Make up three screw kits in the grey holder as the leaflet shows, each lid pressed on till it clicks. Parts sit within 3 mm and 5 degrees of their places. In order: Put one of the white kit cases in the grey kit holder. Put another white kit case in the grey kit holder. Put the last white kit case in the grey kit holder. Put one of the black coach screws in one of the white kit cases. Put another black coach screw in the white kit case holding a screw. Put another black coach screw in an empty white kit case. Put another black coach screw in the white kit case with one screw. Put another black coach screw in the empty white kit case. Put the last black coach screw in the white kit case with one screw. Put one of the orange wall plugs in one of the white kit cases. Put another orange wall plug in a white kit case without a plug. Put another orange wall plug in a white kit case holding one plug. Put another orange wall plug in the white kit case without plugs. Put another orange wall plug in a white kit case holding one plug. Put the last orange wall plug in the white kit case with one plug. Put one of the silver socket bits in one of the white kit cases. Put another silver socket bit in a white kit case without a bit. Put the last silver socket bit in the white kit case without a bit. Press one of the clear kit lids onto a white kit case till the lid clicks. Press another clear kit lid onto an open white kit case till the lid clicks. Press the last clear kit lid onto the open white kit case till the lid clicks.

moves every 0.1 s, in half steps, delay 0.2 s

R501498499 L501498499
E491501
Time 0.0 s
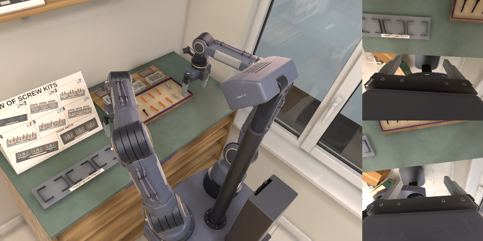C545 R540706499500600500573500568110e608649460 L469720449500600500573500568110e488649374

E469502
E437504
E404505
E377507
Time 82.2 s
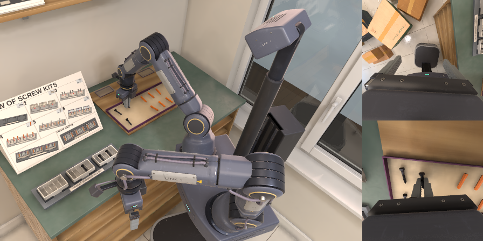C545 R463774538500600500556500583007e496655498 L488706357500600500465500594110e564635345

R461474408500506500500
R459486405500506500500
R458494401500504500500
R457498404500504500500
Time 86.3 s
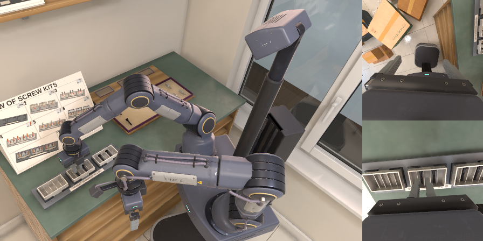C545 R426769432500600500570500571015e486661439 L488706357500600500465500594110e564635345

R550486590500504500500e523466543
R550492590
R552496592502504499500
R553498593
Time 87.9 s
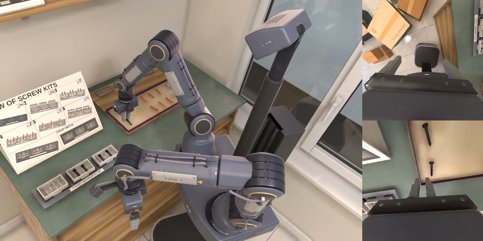C545 R467767508500600500576500565015e504643482 L488706357500600500465500594110e564635345

R507514509
hold
hold
R503508500
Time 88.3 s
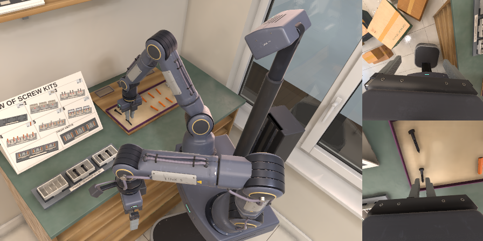C545 R470771513500600500577500564015e502646486 L488706357500600500465500594110e564635345

R500520500498498501500
R500528500
R500528500
R502524499
R502520499
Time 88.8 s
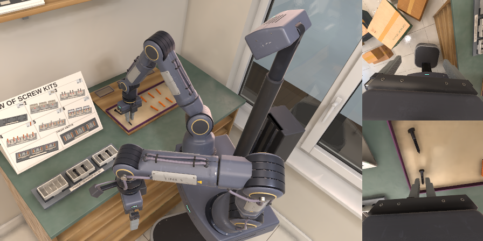C545 R470775513500600500576500565015e499648487 L488706357500600500465500594110e564635345

R504512499
hold
hold
R502498499500500500497
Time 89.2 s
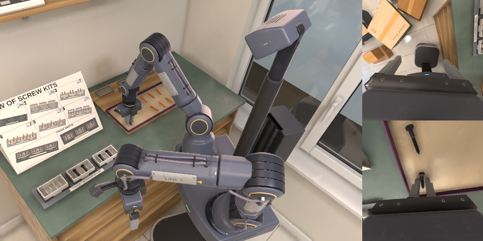C545 R470780513500600500576500565015e496651489 L488706357500600500465500594110e564635345

hold
hold
R502498499500500500497
hold
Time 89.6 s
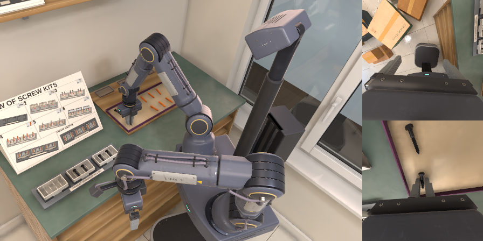C545 R470780513500600500576500565012e496651489 L488706357500600500465500594110e564635345

R502498499500500500497
hold
hold
R503498500
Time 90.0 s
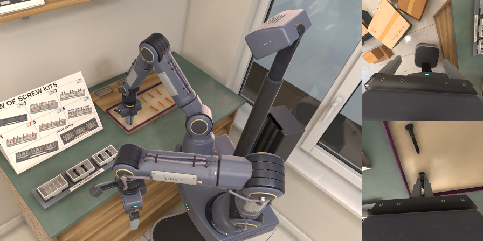C545 R470780513500600500576500565007e496651489 L488706357500600500465500594110e564635345

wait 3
R502482499
R500466497
R494448489
R486440478
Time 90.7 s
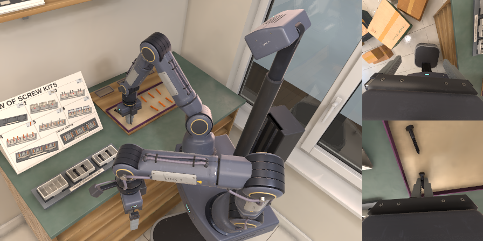C545 R470777513500600500576500565007e497651488 L488706357500600500465500594110e564635345

R467446455500498500500
R450460433
R440476420500498500500
R435488414500498500500
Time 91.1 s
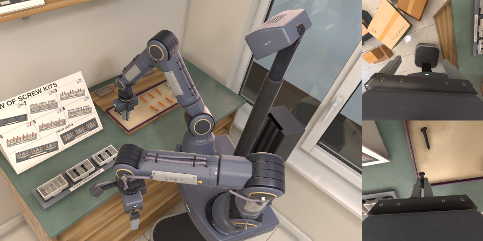C545 R464766506500600499576500566007e503644483 L488706357500600500465500594110e564635345

R436494415500498500500
R436498415500496500500
R435498414
R435498414
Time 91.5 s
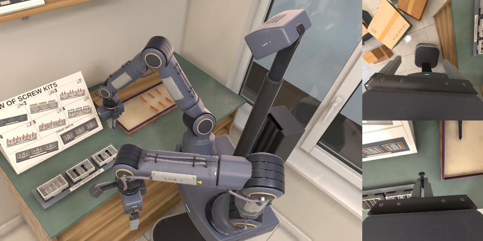C545 R450764488500600500575500567007e499645473 L488706357500600500465500594110e564635345

R434498412500498503500
R436500415e468530443
R433500415500496500500
R433498415
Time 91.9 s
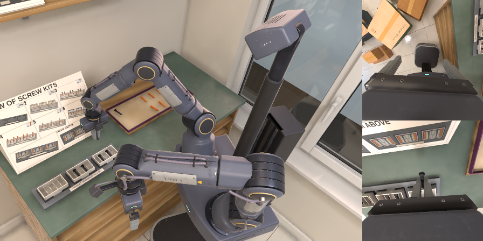C545 R434764467500600500573500568007e490651458 L488706357500600500465500594110e564635345

R436498415498498501500
R435498414498498501500
R438498414
R442500410501496502500
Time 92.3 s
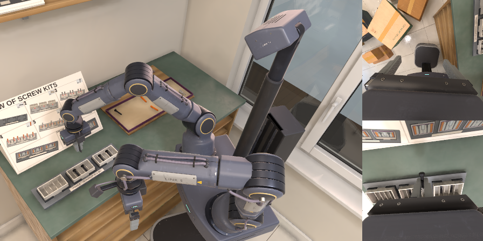C545 R421764450501600500572500569007e485658450 L488706357500600500465500594110e564635345

R456500405
R471500401
R489504405498498501500
R503508414
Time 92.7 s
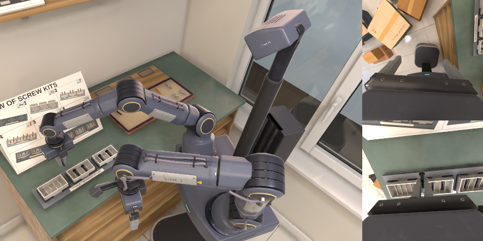C545 R410764430501600501571499571007e480669440 L488706357500600500465500594110e565635345

R508516445
R506520472
R504514492
R502504499
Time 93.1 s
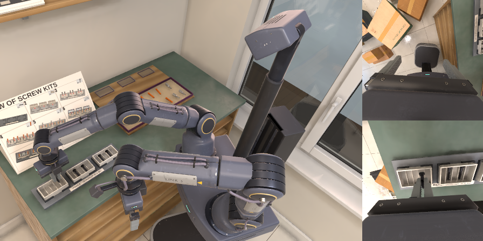C545 R410767415500600500570499571007e479675432 L488706357500600500465500594110e565635345

hold
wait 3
R502498503
hold
hold
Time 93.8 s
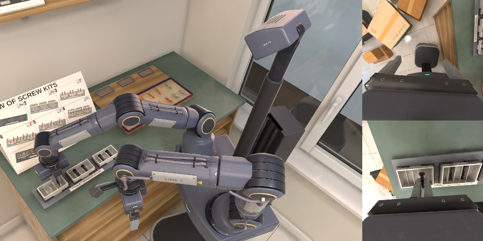C545 R410769414500600500570500571007e479676431 L488706357500600500465500594110e565635345

hold
R501504502
R500512503
R500518503
R501520502
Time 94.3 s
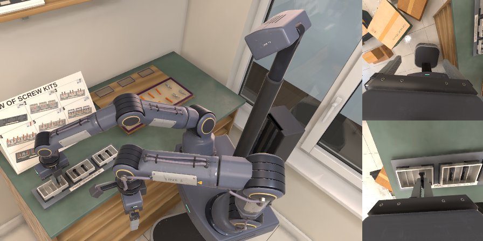C545 R410769414500600500570500571007e479676431 L488706357500600500465500594110e565635345

R503520500
R503520500500500500508
R503516500
hold
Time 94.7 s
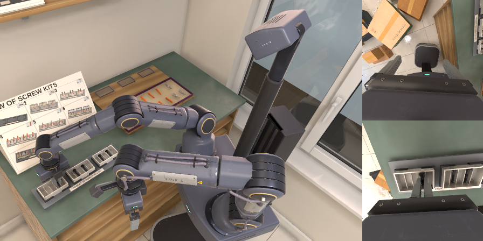C545 R410773415500600500570500571007e478678431 L488706357500600500465500594110e565635345

hold
hold
hold
hold
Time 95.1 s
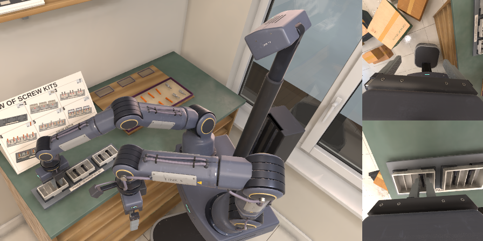C545 R410775414500600500570500571015e477679431 L488706357500600500465500594110e564635345

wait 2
R500494503
R498490507
R491492512
R488496514500502500500
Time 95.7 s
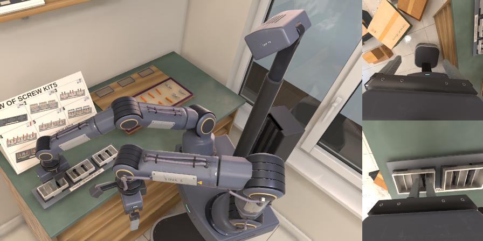C545 R410775415500600500570500571015e477679431 L488706357500600500465500594110e565635345

R493504511
R498508507
R501506502
hold
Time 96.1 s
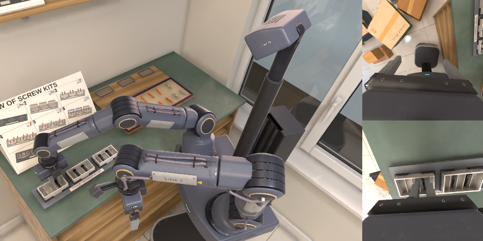C545 R407774417501600500571499571015e476680432 L488706357500600500465500594110e565635345

hold
R503498500500500500497
hold
hold
hold
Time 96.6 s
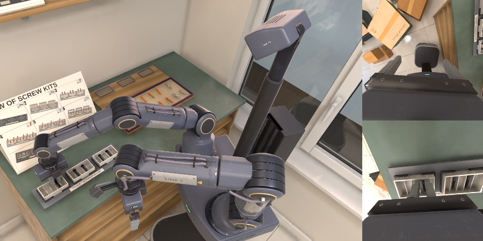C545 R407775417500600500571500571015e476681432 L488706357500600500465500594110e565635345

R501498502498500501504
hold
hold
hold
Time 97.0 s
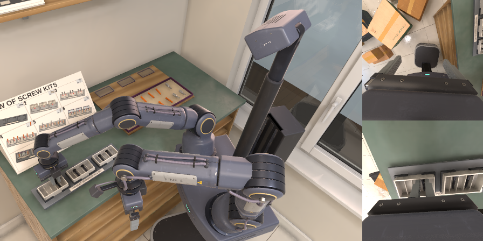C545 R407775417500600500571500571012e476681432 L488706357500600500465500594110e565635345

hold
hold
R503484500
R502470503
R508462517
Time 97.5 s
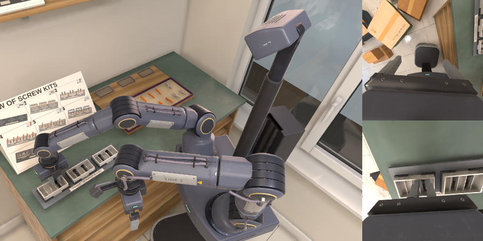C545 R407775417500600500571500571016e476681432 L488706357500600500465500594110e565635345

R517462535501498502500
R528468562
R538476584500496500500
R543486596499494498500e518452542
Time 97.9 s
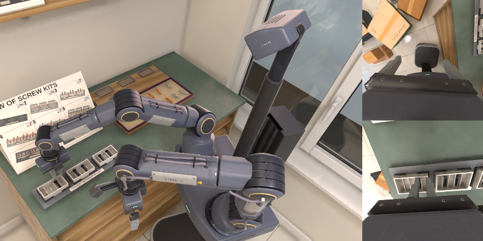C545 R409768422499600500570501571016e478674435 L488706357500600500465500594110e565635345

R544494598e516460543
R543496601502496499500
R544496598502496499500
R545498599500496500500
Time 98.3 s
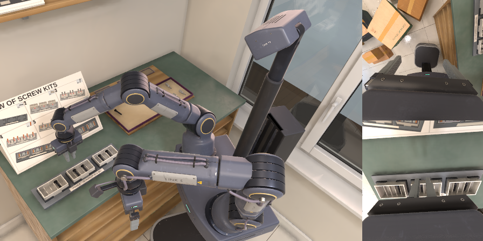C545 R418765443500600499568501573016e482663444 L488706357500600500465500594110e565635345

R544498598500494500500
R543498601
R545498599502496499500
R545498599502496499500
